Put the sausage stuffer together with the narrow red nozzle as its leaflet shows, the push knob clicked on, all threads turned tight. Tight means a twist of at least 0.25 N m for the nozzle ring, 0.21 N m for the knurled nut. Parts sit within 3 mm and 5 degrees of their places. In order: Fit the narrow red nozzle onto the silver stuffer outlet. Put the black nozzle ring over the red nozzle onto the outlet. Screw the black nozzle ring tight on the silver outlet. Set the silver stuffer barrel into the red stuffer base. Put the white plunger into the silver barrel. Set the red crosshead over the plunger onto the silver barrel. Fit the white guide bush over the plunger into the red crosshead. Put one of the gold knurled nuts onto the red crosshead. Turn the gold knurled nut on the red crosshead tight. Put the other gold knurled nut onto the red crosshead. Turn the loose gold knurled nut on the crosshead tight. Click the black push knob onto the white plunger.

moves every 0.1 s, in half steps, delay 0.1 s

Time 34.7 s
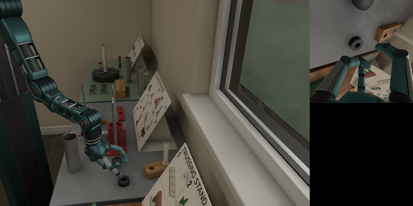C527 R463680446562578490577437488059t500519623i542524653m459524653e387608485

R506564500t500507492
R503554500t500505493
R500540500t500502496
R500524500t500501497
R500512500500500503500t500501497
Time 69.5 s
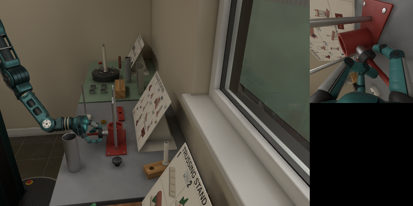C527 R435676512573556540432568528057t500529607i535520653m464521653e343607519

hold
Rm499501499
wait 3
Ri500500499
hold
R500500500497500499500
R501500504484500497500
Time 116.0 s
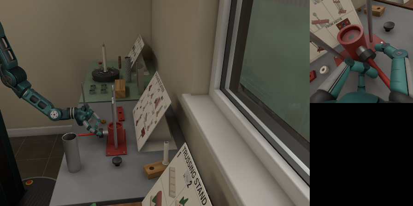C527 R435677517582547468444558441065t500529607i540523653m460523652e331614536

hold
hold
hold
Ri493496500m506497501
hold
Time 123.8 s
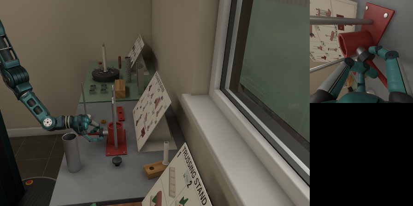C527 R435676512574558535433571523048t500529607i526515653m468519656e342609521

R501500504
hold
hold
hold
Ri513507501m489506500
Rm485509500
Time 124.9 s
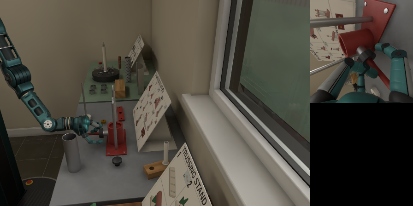C527 R436676512573556539433569528070t500529607i541524654m453527656e345606518

Ri499499499m502499498
hold
hold
R497494499
R494486496
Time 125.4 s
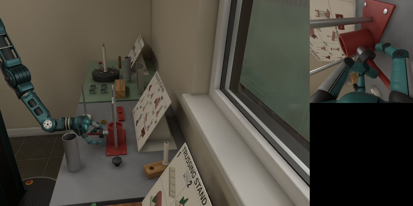C527 R436676512573556539433569528067t500529607i542524652m458524653e345606518

R489474493
R487462492
R482456491
R482456491
R487466492
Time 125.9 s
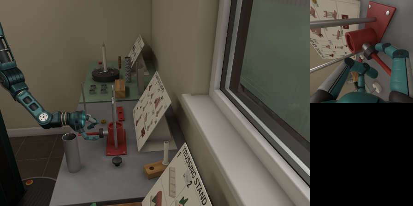C527 R433669510573556539433568528067t500529607i542524652m458524653e334612524

R494480494
R497492497
hold
hold
hold
R500492500499502503500t500473532i487493500m513493500
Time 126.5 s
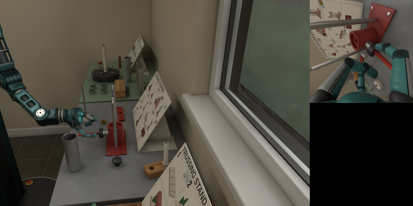C527 R431664509573556539433568528067t500529607i542524652m458524653e330613526

R497482497495504504500t500439544i492496500m508496500
R494470494489506506500t500435537i499500500m501499500
R490458491484508510500t500452516i509505500m491505500
R487444487479510513500t500470504i511506500m489506500
R485438482475512515500t500483501
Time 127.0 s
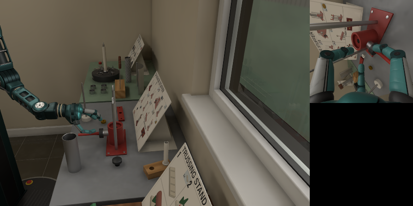C527 R430659508572562532431567526065t500465651i538522653m462522653e325615530

R484438478473512515500
R483440476473512515500
R477444470472512516500
R470448460470510517500
R459460448468508519500
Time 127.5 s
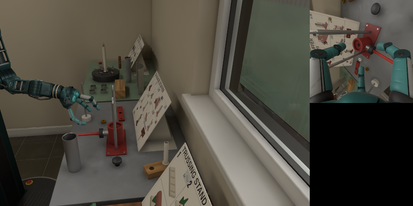C527 R425643501565576509424563518088t500448652i545526653m455526653e319616535

R451474436467506520500
R446492427464502518500
R442504422464500518500
R446508427468500517500
R451506436471500514500
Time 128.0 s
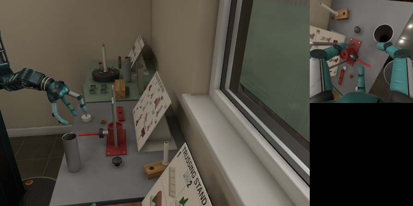C527 R414638486553583485416555505088t500448652i545526653m455526653e318616535

R465500453478502510500
R477496470484502508500
R489496487
hold
hold
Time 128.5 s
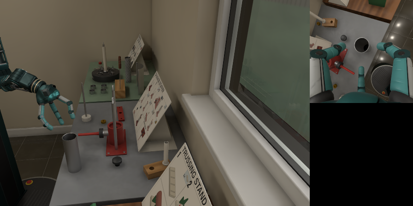C527 R404638473545583467411546496088t500448652i545526653m455526653e317616535

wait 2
R505504496501500502500t500505500i496498500m504498500
R512510492504500505500
R522518484509498508500t500505500i496498500m504498500
R526528478512498511500t500501500
R530538477512498511500t500508499i489494498m511494498
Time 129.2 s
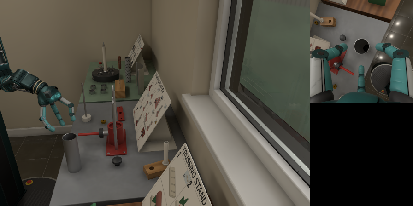C527 R406640471542585470410543496080t500452652i542524653m458524653e320615532

R527546478511498509500t500502500i498499500m502499500
R518548485509498508500t500507500i492495499m508495499
R510546492t500498501i503502501m497502501
R504540499m497502500
R500532500
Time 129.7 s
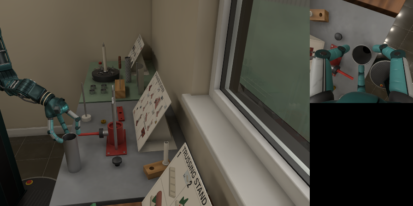C527 R411652467536591478407536499065t500458652i535520652m465520652e327613525

R498520501
R500510500
R500504500
hold
hold
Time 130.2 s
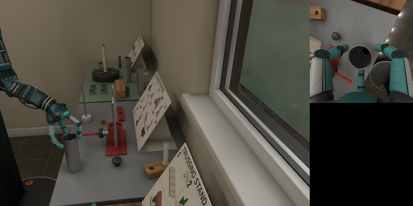C527 R411657467536591477407537498073t500455653i539522653m461523652e327614525

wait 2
Rt500506500i496497500m504498500
R498502501
R499502503503498501500t500506500i495497500m504498500
Rt500506500i495497500m504498500
R500500500500500500500t500501500i495497500m504498500
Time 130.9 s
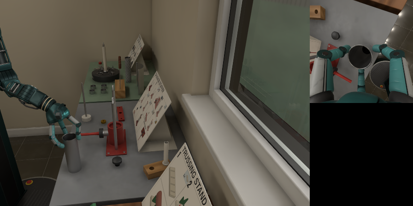C527 R411657467536591479407536498063t500461653i534520653m464521652e327614525

Ri495497500m504498500
Rt500502500i499500500m501500500
Rt500510498i493496498m507496499
Rt500516496i486492495m514492496
Rt500518494i480488492m520488493
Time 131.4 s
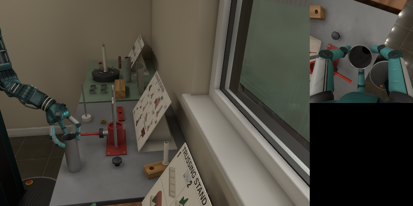C527 R411657467536591478407536498057t500464653i531518653m467519653e327614525

hold
hold
R500494500
R500488500
R501478497
R501472497
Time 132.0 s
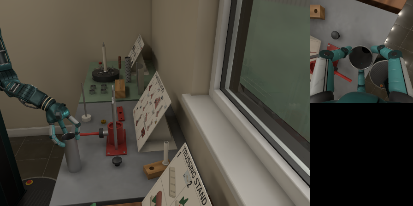C527 R411656467535591479407536498054t500466652i531518652m468519652e327614525

R500472500
R499478503
hold
R500492500
R500496500
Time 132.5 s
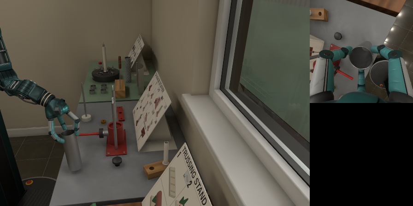C527 R411652467536591478407536498054t500466652i531518652m468518652e327613525

hold
hold
hold
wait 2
R493494511497498499500
R486488522497496497500
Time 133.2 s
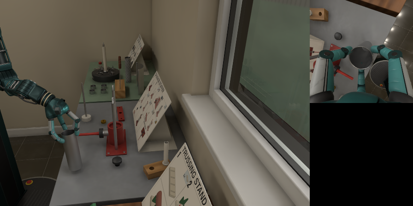C527 R411651467536591478407536498054t500466652i531518652m468518652e327613525

R479480543496494493500
R474470560493492492500t500514496i480488492m519491493
R473462577490490491500m519491493
R479452583490488489500m519491493
R493448585494486489500m519491493
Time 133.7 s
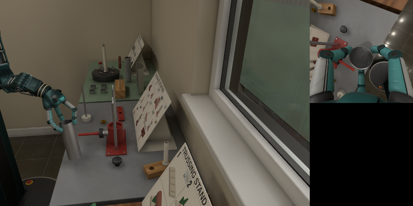C527 R406645481543587475410542490054t500466652i531518652m469518652e318616534

R508446580497486491500m519491493
R527446573500486494500m519491493
R542446568501486497500m519491493
R557450563502486499500m519491493
R566454558504486501500m519491493
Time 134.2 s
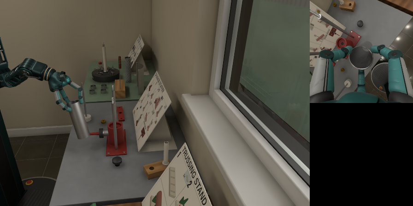C527 R410633499550584479414546479054t500466652i531518652m469518652e314616539

R576462550506488504500m519491493
R584470543507488508500m519492493
R589478538508490512500m519492493
R589484531508490516500m519492493
R584490524506492517500m519492493
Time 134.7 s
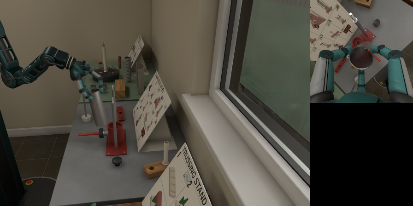C527 R433625512545589489413541472054t500466652i531518652m469518652e334613533

R578494520506492517500m519492493
R562498515506494513500m519492493
R546496510503496509500m519492493
R527498506502498506500m519492493
R516496505501500504500m519492493
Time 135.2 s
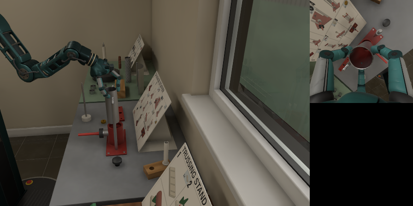C527 R449625516534594495410531469054t500466652i531518652m469518652e355604529

R507498502m520492493
Rm520492493
Rm520493493
Rm520493493
Rm520493493
Rm520493493
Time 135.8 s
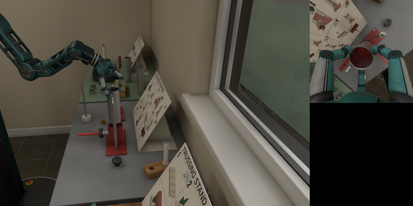C527 R451625517532595496410529469054t500466652i531518652m469518652e358602529

Rm520493493
Rm520493493
Rm520493493
Rm520493493
Rm520493493
Rm520493493
R498494501m520493493
Rm520493493
Rm520493493
Rm520494493
R497500499m520494493
R497504499m520494493
R499512496503500501500i479488492m520494493
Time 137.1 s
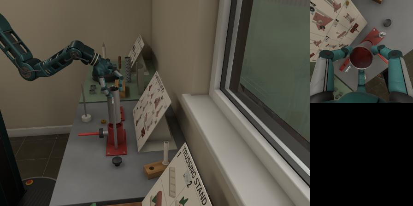C527 R451625517532595496410529469054t500466652i531518652m469518652e358602529

R499520498m520494493
R499524498i479488491m520494493
R497524499t500513496m520494493
R497520499m520494493
R498518501m520494493
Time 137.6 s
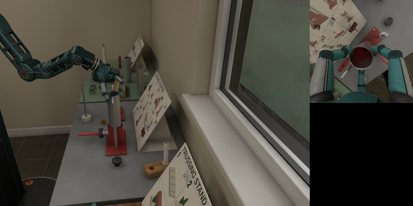C527 R451631516532595497409529469054t500466652i531518652m469518652e357603529

R498514501m520494493
R498508501m520494493
R498502501m520494493
Rm520494493
Rm520494493
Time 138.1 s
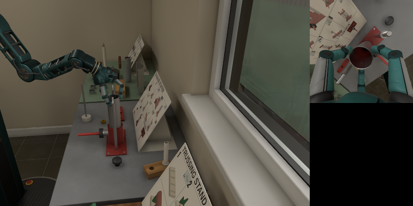C527 R451634516532595497409529469054t500466652i531518652m469518652e355603529

Rm520494493
Rm520494493
R500500500t500507498i489494496m510497497
Rt500501500i499500500m501500500
Rt500499500i501500500m499500500
Rt500498500i501501500m499501500
Rt500498500i501501500m498501500
Rt500498500i502501500m498501500
Rt500493500i506503500m494503500
Rt500493500i505503500m495503500
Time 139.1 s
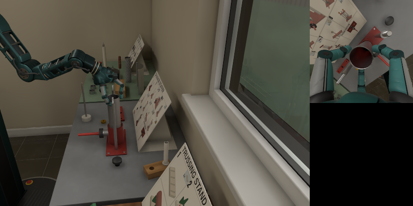C527 R451634516532595497409529469061t500462653i534520653m466520652e356603529

Rm497502500
hold
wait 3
R500492500
R500484500
R499470503
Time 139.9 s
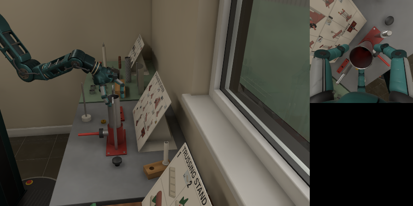C527 R451634516532595497409529469071t500456652i538522653m462522652e356603529

R495460504499498498500
R485450513497496492500
R472446524497492486500
R455450543495488479500
R442458553494486475500
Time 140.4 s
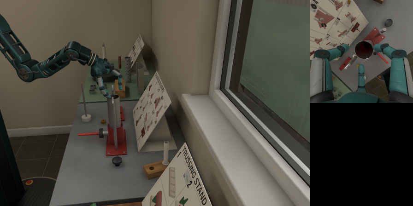C527 R449624518535593496411532467071t500456652i538522653m462522652e354604530

R433470563492484477500
R429480566494482483500
R430490568495480491500
R432498567497478499500
R432506567499478503500
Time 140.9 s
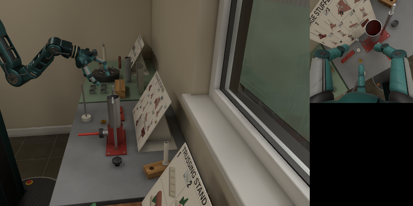C527 R432615535553585498425546452071t500456652i538522653m462522652e335613536

R430512568499478504500
R429516566498478507500
R429516566500478506500
R430514568500476506500
R433512565501476504500
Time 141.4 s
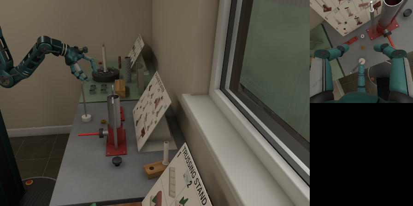C527 R414618552550586507435543437071t500456652i538522653m462522652e321616540

R439510558501478504500
R447508549503482503500
R462504538503486501500
R476502523502490499500
R489500510
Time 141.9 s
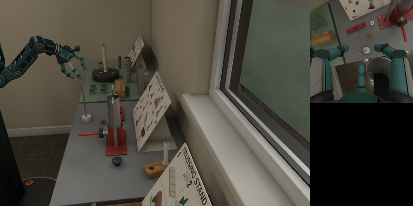C527 R400620566546588515445542428071t500456652i538522653m462522652e310616540

hold
hold
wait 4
R501502502
hold
hold
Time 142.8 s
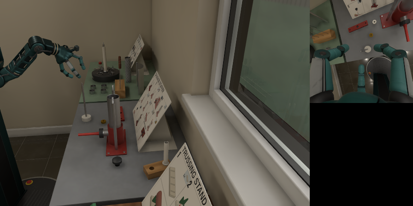C527 R398620568546587517447542426071t500456652i538522653m462522652e309616540

R502500499
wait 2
R501504502t500506500i495497500m505497500
R502512506t500511500i490494500m509495500
R503522509501500497500t500512500i489494500m510494500
R506532513t500512500i489494500m510494500
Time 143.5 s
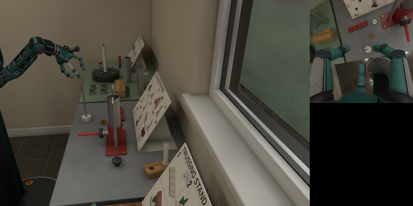C527 R398621568546587517447542426066t500459653i536521653m464521652e308616540

R507542515501500497500t500511500i490494500m510494500
R507552515501500497500t500503499i496498499m503498499
R505558509t500508497i490494496m509495496
R502560506t500502500i497499500m503498500
R501556502t500503500i496498499m504498500
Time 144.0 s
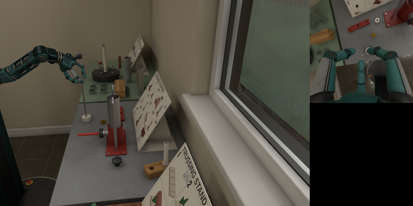C527 R400633572547586518448544427034t500475651i521512651m477513651e303616539

R498550501499502498500t500507498i491495496m509495497
R500540500t500499501i501501501m498501501
R500532500t500503499i496498499m504498499
R500520500t500496502i506503503m495503503
R500510500
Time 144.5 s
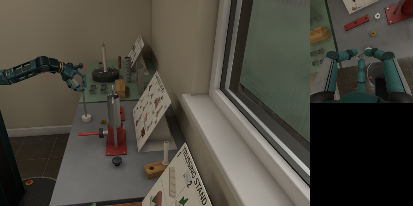C527 R400644572548586517448544427022t500480651i516509650m483510650e299615538

R500504500
hold
hold
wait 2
R500498500502498499500t500505500i496498500m504497500
hold
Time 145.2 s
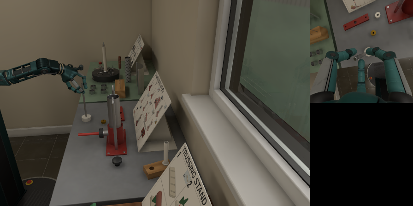C527 R400646572548586517448544427029t500477652i520511652m480512653e299615538

Rt500505500m505497500
Rt500505500i496498500m505497500
Rt500505500i496498500m505497500
Rt500505500i496498500m505497500
Rt500505500i496498500m505497500
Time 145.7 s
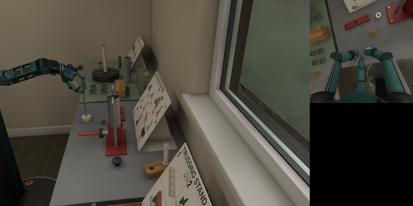C527 R400646572548586519448545427017t500484652i515509652m485508653e298615538

Rt500505500i496498500m501499500
Rt500500499i496498500
Rt500505497i494497497m508495496
Rt500514492i484491489m519489488
R500500500t500519490i480488485m524486484
Rm522487485
